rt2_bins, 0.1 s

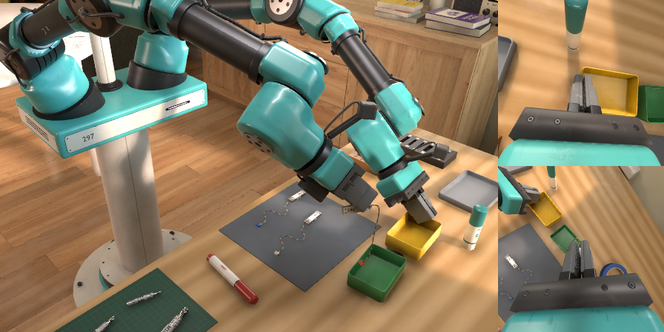R 907 -53 949, 54 51 -66, 83 -44 34, 5. L 920 176 797, 75 6 -66, 8 -100 0, 2. Camera 1194 -562 1367, -61 57 -54, 68 73 0

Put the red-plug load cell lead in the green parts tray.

0 129 128 124 126 128 131 241 128 128 126 128 129 129 254
